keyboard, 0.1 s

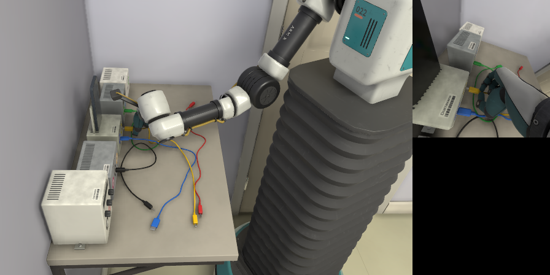R -158 752 884, -33 94 1, 8 2 100, 0, tips 17 39 107, 19 54 108, 7 44 65, -10 42 57, -21 41 52. Base. Camera 786, 6 65 76, 100 -9 0

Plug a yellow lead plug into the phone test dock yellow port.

> r1 ring 0 0 1
